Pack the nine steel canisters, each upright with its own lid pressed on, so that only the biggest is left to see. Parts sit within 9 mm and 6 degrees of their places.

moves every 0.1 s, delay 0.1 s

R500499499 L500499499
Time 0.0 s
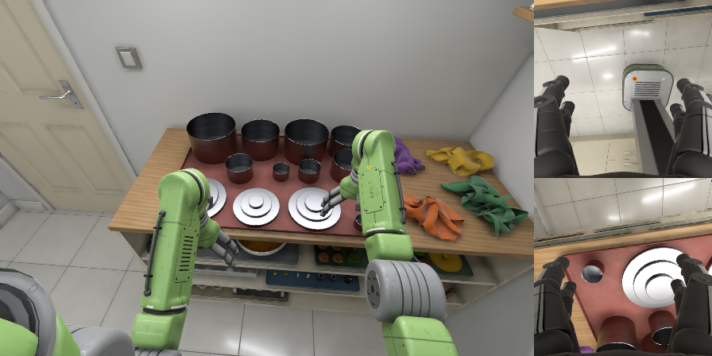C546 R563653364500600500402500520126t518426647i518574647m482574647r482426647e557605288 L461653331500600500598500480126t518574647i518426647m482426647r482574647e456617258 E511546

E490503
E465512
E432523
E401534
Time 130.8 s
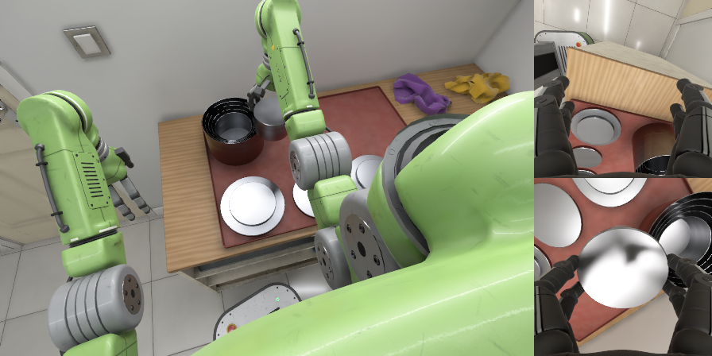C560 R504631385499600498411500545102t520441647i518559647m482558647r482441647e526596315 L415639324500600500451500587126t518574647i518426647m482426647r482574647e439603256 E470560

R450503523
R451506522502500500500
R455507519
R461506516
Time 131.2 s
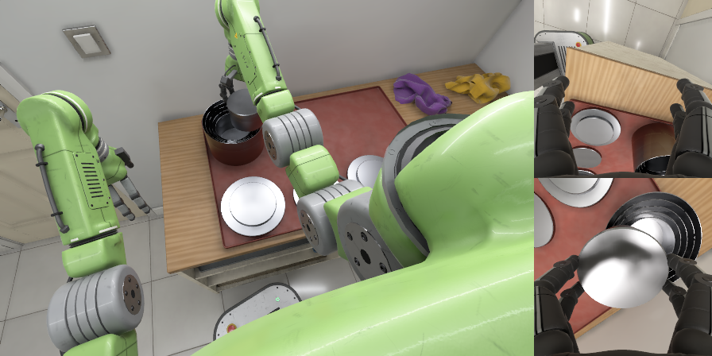C560 R484633395500600498411501545102t520441647i518559647m482558647r482441647e514595327 L415639323500600500451500587126t518574647i518426647m482426647r482574647e440603255 E470560

R472504511502500501500
R483502506
R493500502
R499498500
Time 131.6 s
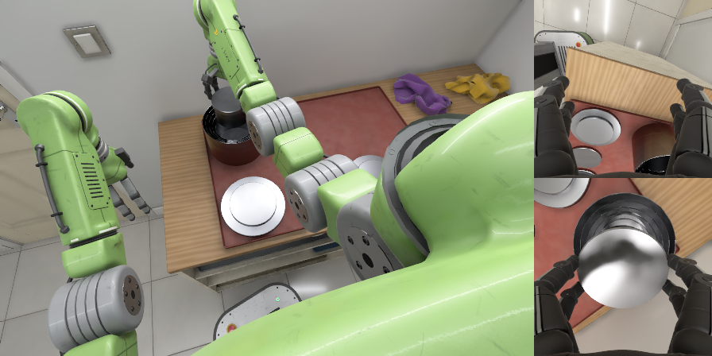C560 R473635400500600499411500545102t520441647i518559647m482558647r482441647e506594333 L415639323500600500451500587126t518574647i518426647m482426647r482574647e440603255 E470560

hold
hold
hold
hold
hold
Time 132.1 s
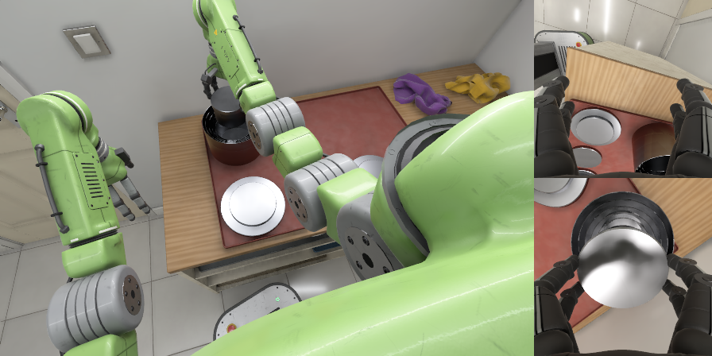C560 R473635400500600500411500545102t520441647i518559647m482558647r482441647e506594333 L415639323500600499451501587126t518574647i518426647m482426647r482574647e440603255 E470560

hold
R501497497
hold
R501497497
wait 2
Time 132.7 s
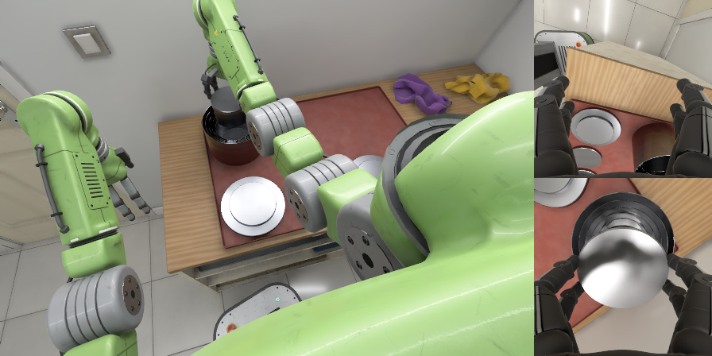C560 R473635400499600500411500545102t520441647i518559647m482558647r482441647e506594333 L415639323500600500451500587126t518574647i518426647m482426647r482574647e440603255 E470560

R500501497501500499500
R499507497
R499515497
R500522497
R501528498
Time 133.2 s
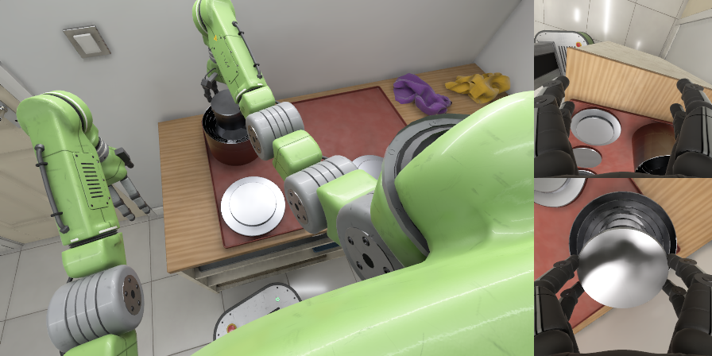C560 R472639400500600500411500545102t520441647i518559647m482558647r482441647e506597333 L415639323500600500451500587126t518574647i518426647m482426647r482574647e440603255 E470560

R501531498
R501529498
R501527498
R501520498
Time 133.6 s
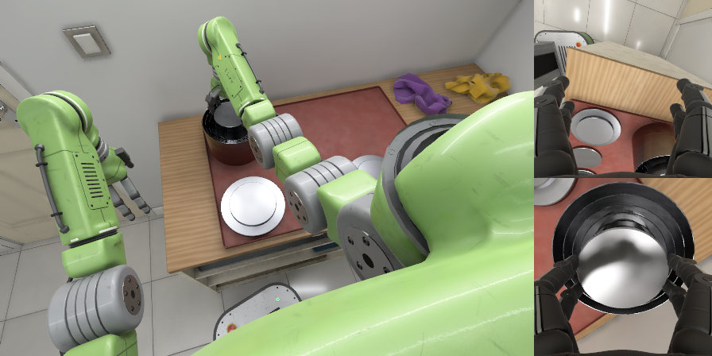C560 R472654399500600500411500545102t520441647i518559647m482558647r482441647e507604331 L415639323500600500451500587126t518574647i518426647m482426647r482574647e440603255 E470560

R500513498
R500508498
R501505498
R501502498
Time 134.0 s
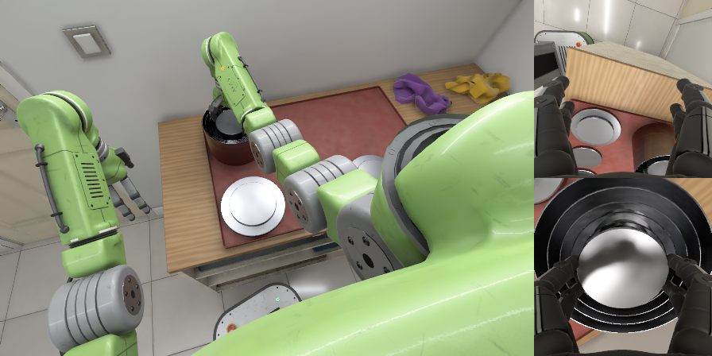C560 R472661399500600500411500545102t520441647i518559647m482558647r482441647e507606330 L415639323500600500451500587126t518574647i518426647m482426647r482574647e440603255 E470560

hold
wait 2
Rt500497500i500504500m500504500r500496500
Rt500498501
Rt500500501m500504500r500496500
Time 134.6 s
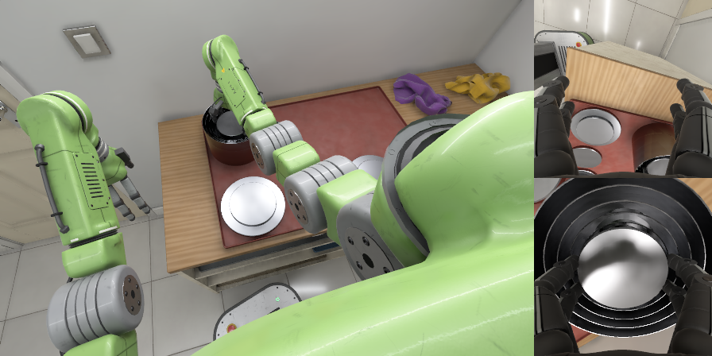C560 R472662399500600500411500545105t520440647i518561647m482560647r482439647e507606330 L415639323500600500451500587126t518574647i518426647m482426647r482574647e440603255 E470560

Rt500501502i500504500m500503500r500496500
R501501498t499495500i500504500m500504500r500496500
Rt499493499i500504500m500505500r500496500
Rt499494498
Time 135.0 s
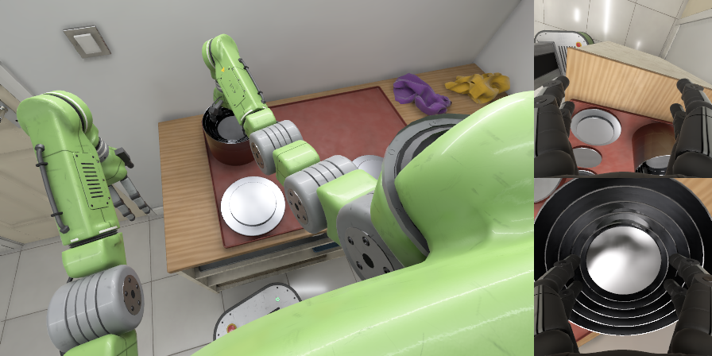C560 R472661400500600501411500545111t520439649i518565647m482564647r482435647e507606331 L415639323500600500451500587126t518574647i518426647m482426647r482574647e440603255 E470560

Rm500501500
hold
hold
hold
R500492498t500494500i500505500m500506500r500495500
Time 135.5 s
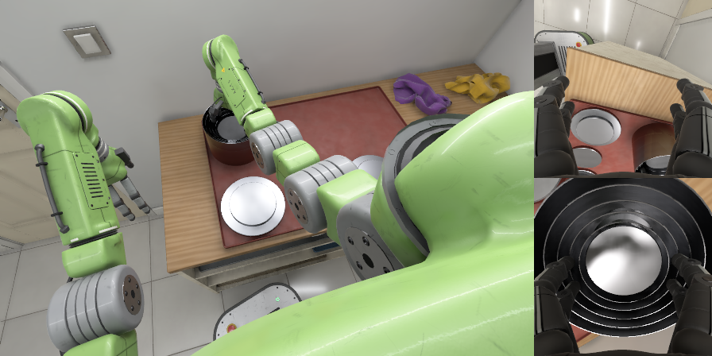C560 R472662400500600500411500545119t519433647i518568647m482567647r482432647e507606330 L415639323500600500451500587126t518574647i518426647m482426647r482574647e440603255 E470560

R500485498t500489497i500511497m500511497r500489497
R502473498t500485495i500515494m500515494r500485494
R506463497t500486493m500511494
R520464493t500492496
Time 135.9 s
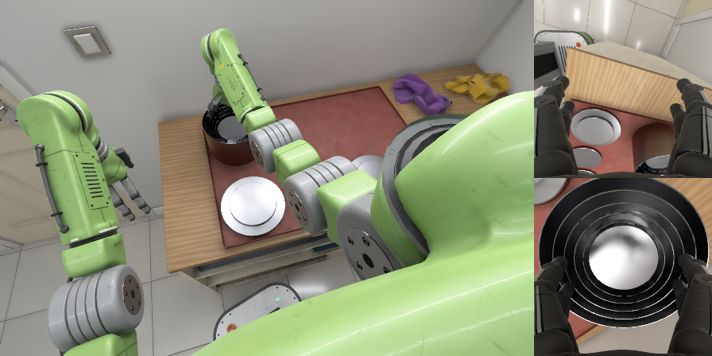C560 R473654399500600501411500545126t519420643i518579643m482579644r482420643e508604331 L415639323500600500451501587126t518574647i518426647m482426647r482574647e440603255 E470560

R536474487t500497498
R547490484t500501500
R551503483
R552511482
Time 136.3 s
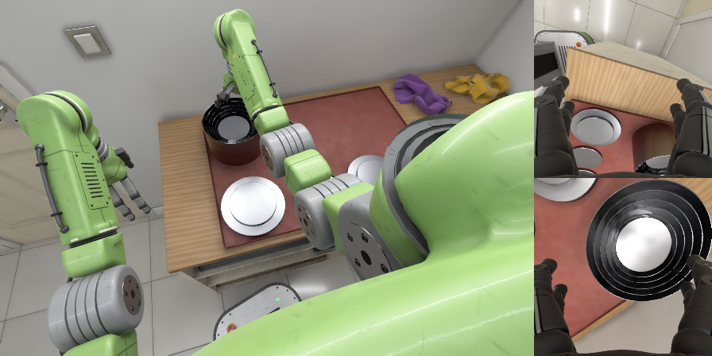C560 R488645395500600501411499545126t519415640i518584641m482584641r482416641e517609325 L415639323500600500451501587126t518574647i518426647m482426647r482574647e440603255 E470560

R553512482
R552512483
R552512483
R552512482
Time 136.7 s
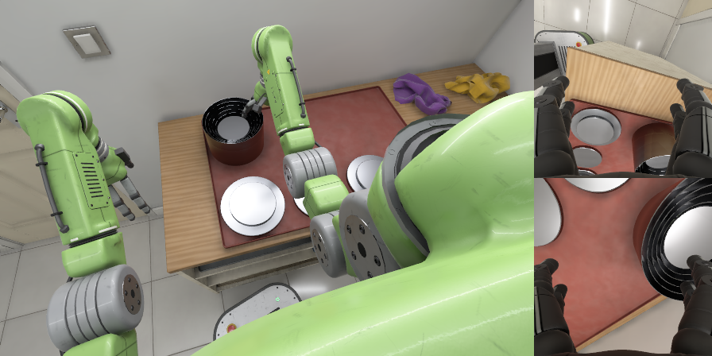C560 R507650389500600501411499545126t519416640i518584641m482584641r482416641e525614318 L415639323500600499451501587126t518574647i518426647m482426647r482574647e440603255 E470560

R552511482
R552511482
R551511483
R551511483
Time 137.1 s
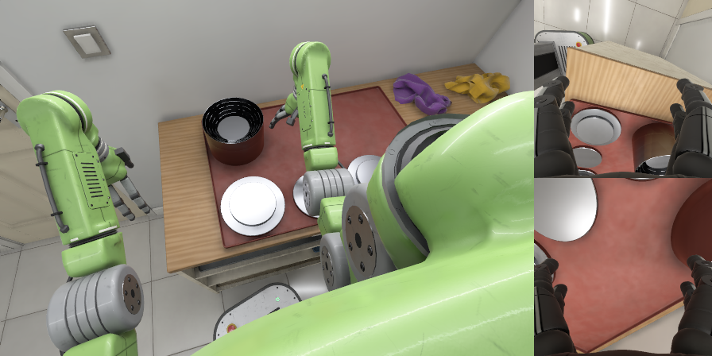C560 R532655381500600501411499545126t519416640i518584641m482584641r482416641e537620307 L415639324500600500451501587126t518574647i518426647m482426647r482574647e439603256 E470560

R551511483
R551511483
R551511483
R550511482
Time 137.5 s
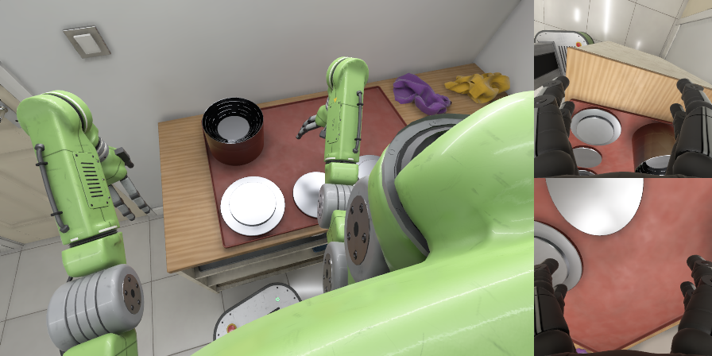C560 R554660374500600501411499545126t519416640i518584641m482584641r482416641e544623301 L415639324500600500451501587126t518574647i518426647m482426647r482574647e439603256 E470560

R551510483
R551510483
R550511483
R550512482
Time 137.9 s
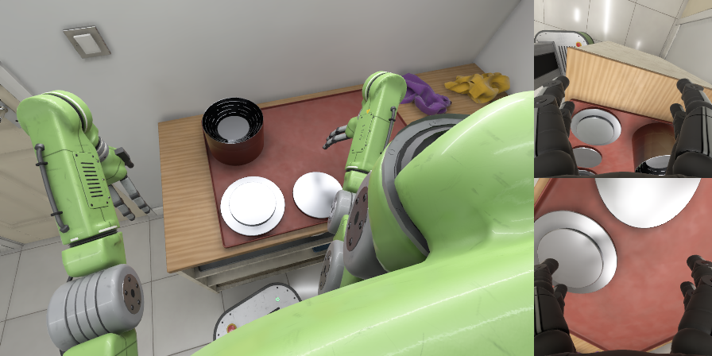C560 R576665367500600501411499545126t519416640i518584641m482584641r482416641e550625298 L415639324500600500451500587126t518574647i518426647m482426647r482574647e439603256 E470560

R548512483
R540519487
R528526490
R515523494
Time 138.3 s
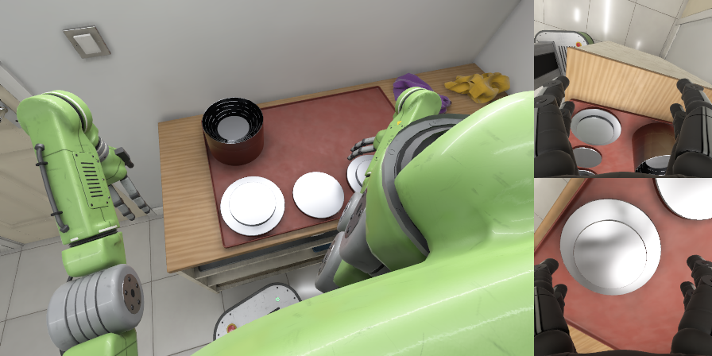C560 R594673362500600500411500545126t519416640i518584641m482584641r482416641e555627297 L415639324500600500451500587126t518574647i518426647m482426647r482574647e439603256 E470560

R504516497
R500507499
R499501499500500500500
hold
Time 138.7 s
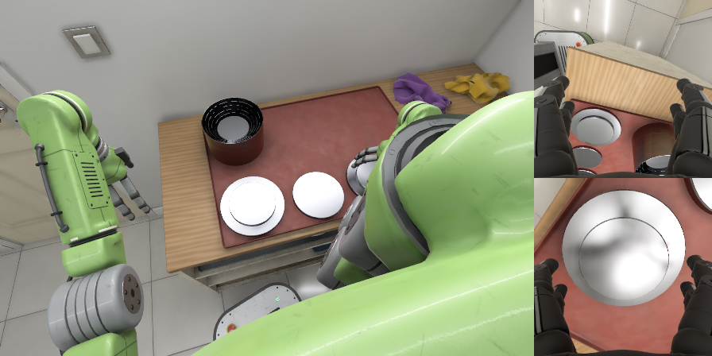C560 R597679361500600500411500545126t519416640i518584641m482584641r482416641e556629296 L415639324500600500451500587126t518574647i518426647m482426647r482574647e439603256 E470560

hold
hold
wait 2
R499499500
hold
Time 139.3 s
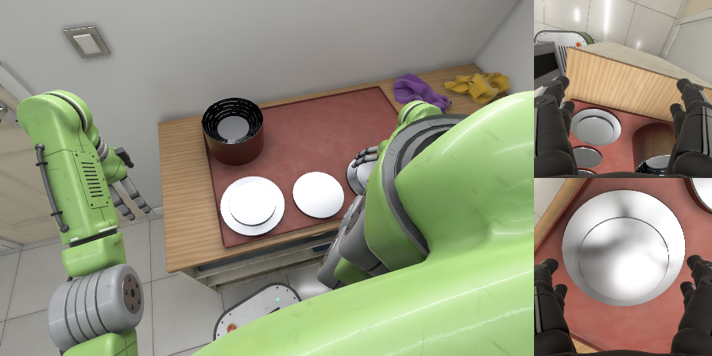C560 R597679361500600500411500545126t519416640i518584641m482584641r482416641e556629297 L415639324500600499451500587126t518574647i518426647m482426647r482574647e439603256 E470560

R499499499
hold
hold
R500502499t500503502i500497502m500498502r500503502
R500505498t500505503i500495503m500496503r500506503
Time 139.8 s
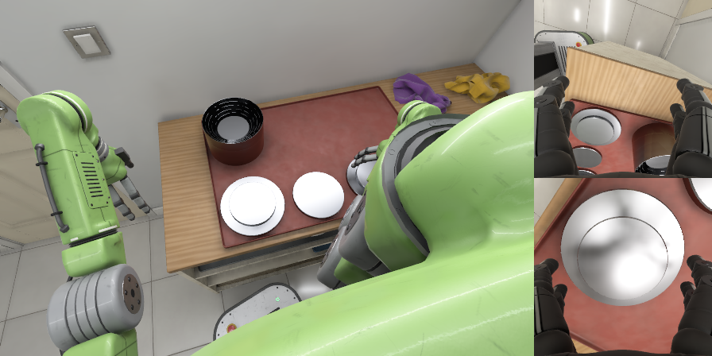C560 R597679361500600500411500545126t519416641i518583641m482584641r482417641e556629297 L415639324500600500451500587126t518574647i518426647m482426647r482574647e439603256 E470560

R500510498t500505503i500495503m500495503r500506503
R500513498t500504502i500495503m500493504r500505503
R499512499t500503502i500495503m500494503r500503502
R499508499i500495502m500494502r500503502
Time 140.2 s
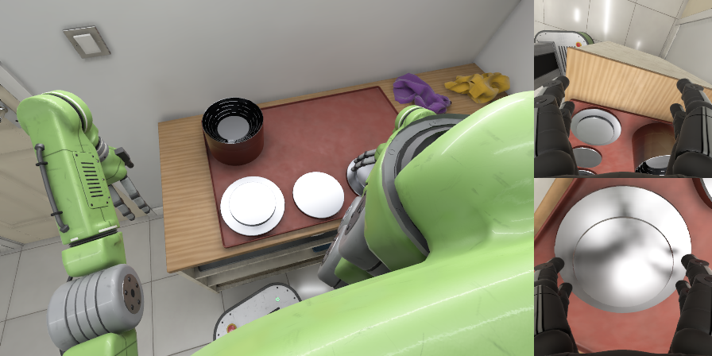C560 R597684361500600500411500545126t519422644i518577645m482577645r482423645e555630296 L415639324500600500451500587126t518574647i518426647m482426647r482574647e439603256 E470560

R500503499500500499500t500502502i500494502m500495502r500505502
Rt500503502i500495501
Rt500505502i500494501m500494501r500504501
Rt500505501i500497500m500495500r500506500
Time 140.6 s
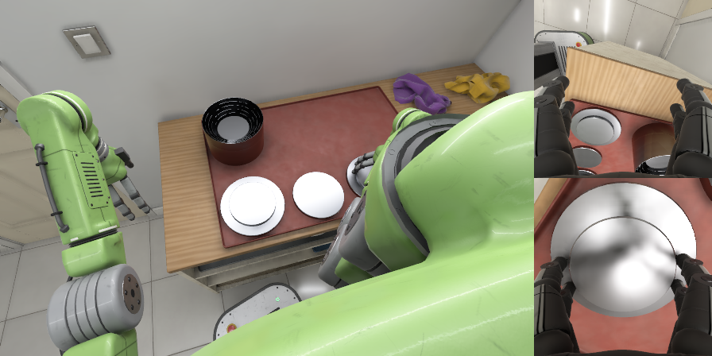C560 R597686361501600500411501545126t519425646i518572647m482572647r482427646e555631296 L415639324500600500451500587126t518574647i518426647m482426647r482574647e439603256 E470560

Rt500505500i500501500m500498500r500501500
Rt500503501i500494502m500496502r500506503
Rt500506502i500485504m500487504r500513504
Rt500511504i500477505m500478505r500521505
Rt500512504
Ri500480504m500481504r500520505
R499498498
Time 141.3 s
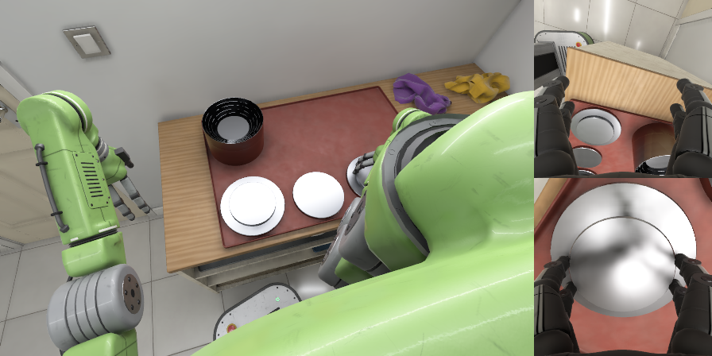C560 R597685361501600500411501545125t519428647i518569647m482569647r482429647e555631296 L415639324500600500451500587126t518574647i518426647m482426647r482574647e439603256 E470560

R499493498
R499484499
R496470501
R490459502
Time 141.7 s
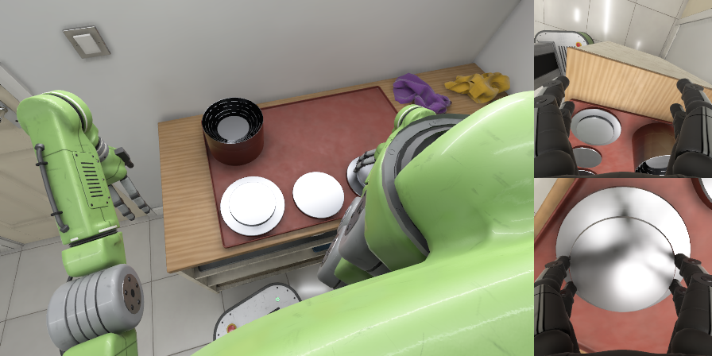C560 R596681361501600500411501545125t519428647i518569647m482569647r482429647e555630296 L415639324500600499451500587126t518574647i518426647m482426647r482574647e439603256 E470560

R479455505
R467458509
R456467513
R449478516
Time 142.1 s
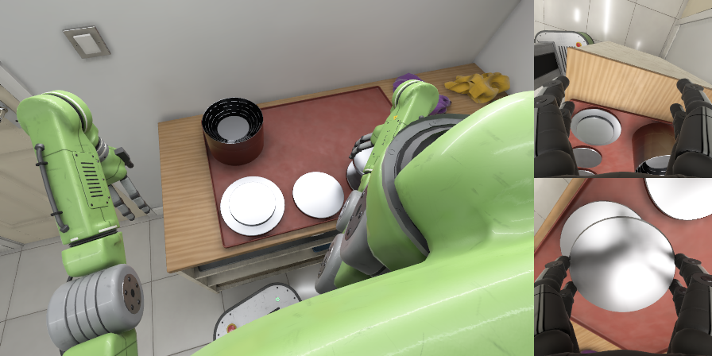C560 R586664364501600500411501545125t519428647i518569647m482569647r482429647e553625298 L415639324500600499451500587126t518574647i518426647m482426647r482574647e439603256 E470560

R445486517
R444489516
R445491516
R445491516
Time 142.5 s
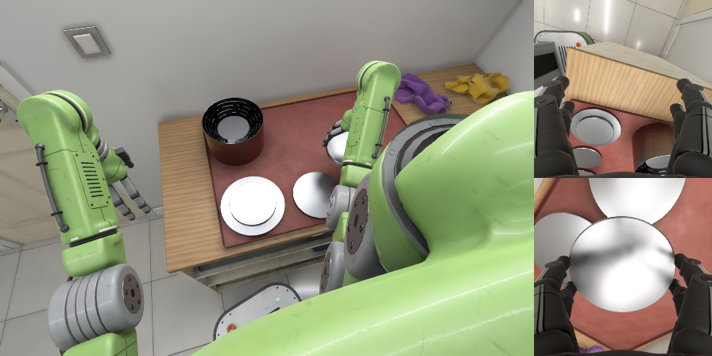C560 R560658373501600500411501545125t519428647i518569647m482569647r482429647e545621301 L415639324500600499451500587126t518574647i518426647m482426647r482574647e439603256 E470560

R445491516
R445490516
R445491516
R445491516
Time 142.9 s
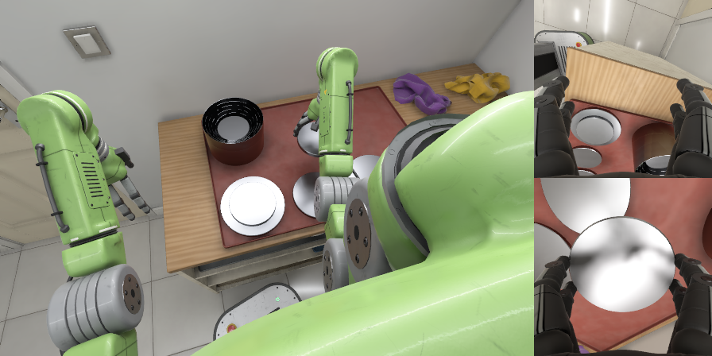C560 R537654380501600499411501545125t519428647i518569647m482569647r482429647e537619308 L415639324500600500451500587126t518574647i518426647m482426647r482574647e439603256 E470560

R445491516
R446490516
R446490516
R446490515
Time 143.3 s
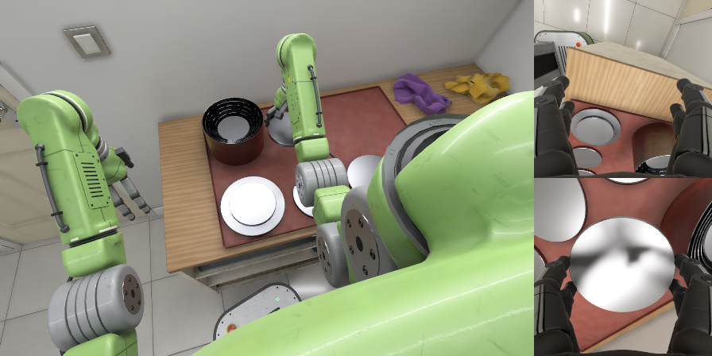C560 R513651388501600499411501545125t519428647i518569647m482569647r482429647e528615317 L415639324500600500451500587126t518574647i518426647m482426647r482574647e440603255 E470560

R445490515
R445490516
R446490516
R447491516
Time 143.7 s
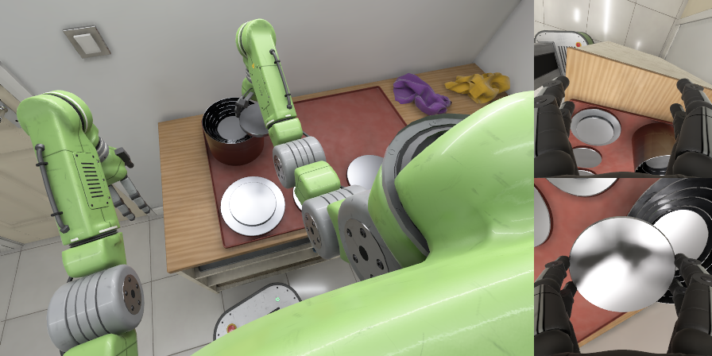C560 R490648395501600499411502545125t519428647i518569647m482569647r482429647e516610327 L415639323500600500451500587126t518574647i518426647m482426647r482574647e440603255 E470560

R452496515
R459502512
R475508507
R490511502
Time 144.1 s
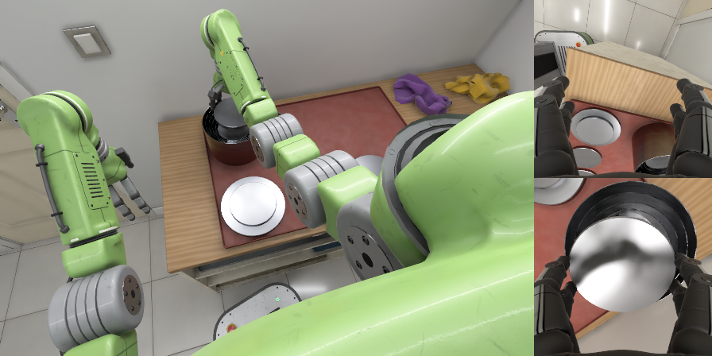C560 R473649400501600499411502545125t519428647i518569647m482569647r482429647e506603333 L415639323500600500451500587126t518574647i518426647m482426647r482574647e440603255 E470560

R500508500
hold
hold
R501499498
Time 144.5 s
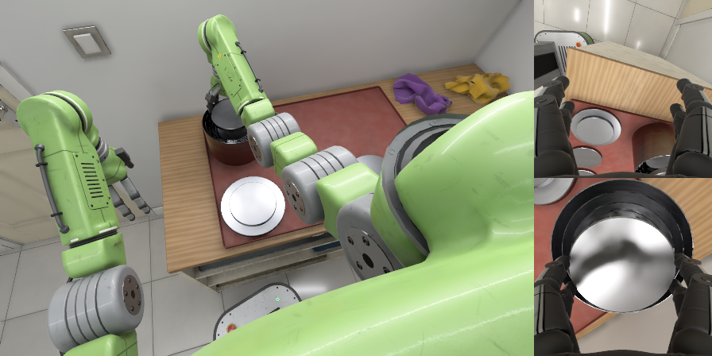C560 R472651401501600500411501545125t519428647i518569647m482569647r482429647e506603333 L415639323500600500451500587126t518574647i518426647m482426647r482574647e440603255 E470560

hold
hold
hold
hold
R502498498t499511503i501480504m501481504r501520505
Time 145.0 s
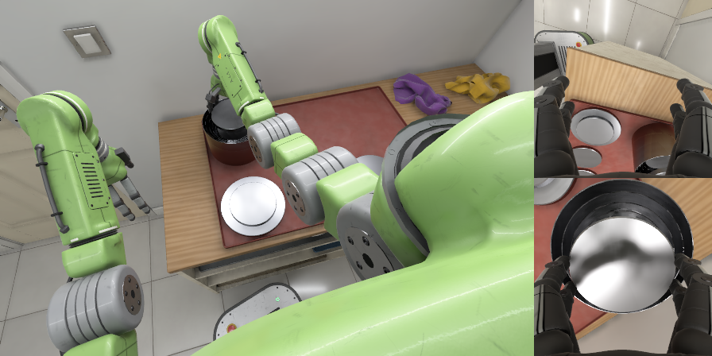C560 R472651401500600500411501545125t519428647i518569647m482569647r482429647e506604333 L415639323500600500451500587126t518574647i518426647m482426647r482574647e440603255 E470560

hold
hold
hold
R500503498
R499508499500500501500
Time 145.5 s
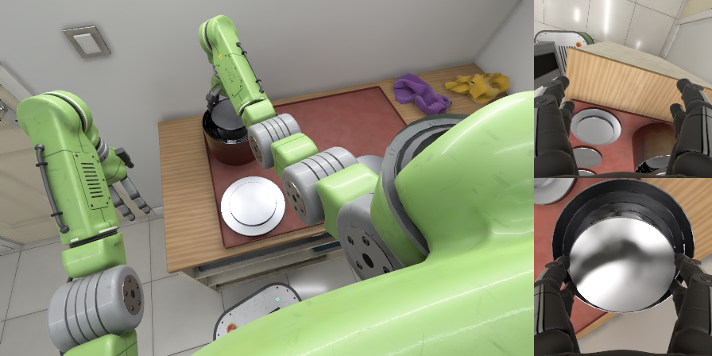C560 R473651401500600500411500545125t519428647i518569647m482569647r482429647e506604333 L415639323500600500451500587126t518574647i518426647m482426647r482574647e440603255 E470560

R499513499
R500516499
R501515498
R501511498
